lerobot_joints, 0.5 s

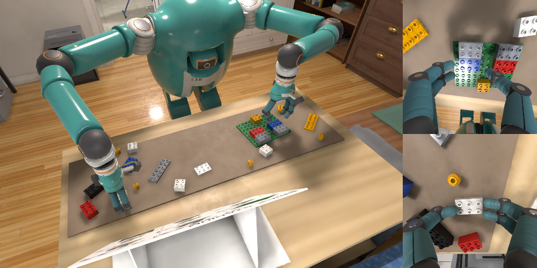R joints 94 88 -79 83 99 -74 15, 537 -465 795, 1 -1 -100, 100 2 1, 42, tips 0 -30 129, 12 30 130, -12 29 131. L joints 100 56 -62 107 -92 96 -15, 486 122 848, -1 1 -100, 5 -100 -1, 55, tips 0 36 145, 12 -36 146, -12 -36 147. Torso joints 377. Base. Camera 1004 -380 1436, -67 26 -70, 41 91 -5
{"right_j1.pos": 94.1, "right_j2.pos": 88.4, "right_j3.pos": -79.0, "right_j4.pos": 83.0, "right_j5.pos": 98.7, "right_j6.pos": -74.4, "right_j7.pos": 15.3, "right_grip.pos": 33, "right_thumb_x.pos": 0.0, "right_thumb_y.pos": -30.1, "right_thumb_z.pos": 129.3, "right_index_x.pos": 11.5, "right_index_y.pos": 29.5, "right_index_z.pos": 130.3, "right_middle_x.pos": -11.5, "right_middle_y.pos": 29.0, "right_middle_z.pos": 130.6, "left_j1.pos": 99.7, "left_j2.pos": 56.3, "left_j3.pos": -61.7, "left_j4.pos": 107.1, "left_j5.pos": -92.2, "left_j6.pos": 96.2, "left_j7.pos": -14.5, "left_grip.pos": 43, "left_thumb_x.pos": 0.0, "left_thumb_y.pos": 36.3, "left_thumb_z.pos": 144.9, "left_index_x.pos": 11.5, "left_index_y.pos": -35.5, "left_index_z.pos": 146.5, "left_middle_x.pos": -11.5, "left_middle_y.pos": -35.5, "left_middle_z.pos": 146.5, "t1.pos": 377.5, "forward.pos": 0.0, "left.pos": 0.0, "turn_left.pos": 0.0}

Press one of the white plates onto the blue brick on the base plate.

{"right_j1.pos": 94.0, "right_j2.pos": 88.3, "right_j3.pos": -79.0, "right_j4.pos": 83.0, "right_j5.pos": 98.6, "right_j6.pos": -74.3, "right_j7.pos": 15.3, "right_grip.pos": 23, "right_thumb_x.pos": 0.0, "right_thumb_y.pos": -24.0, "right_thumb_z.pos": 129.3, "right_index_x.pos": 11.5, "right_index_y.pos": 22.0, "right_index_z.pos": 130.3, "right_middle_x.pos": -11.5, "right_middle_y.pos": 21.5, "right_middle_z.pos": 130.6, "left_j1.pos": 98.9, "left_j2.pos": 66.7, "left_j3.pos": -57.3, "left_j4.pos": 114.1, "left_j5.pos": -86.9, "left_j6.pos": 98.2, "left_j7.pos": -27.8, "left_grip.pos": 34, "left_thumb_x.pos": 0.0, "left_thumb_y.pos": 30.0, "left_thumb_z.pos": 145.0, "left_index_x.pos": 11.5, "left_index_y.pos": -28.2, "left_index_z.pos": 146.5, "left_middle_x.pos": -11.5, "left_middle_y.pos": -28.3, "left_middle_z.pos": 146.6, "t1.pos": 377.4, "forward.pos": -0.1, "left.pos": 0.0, "turn_left.pos": 0.0}
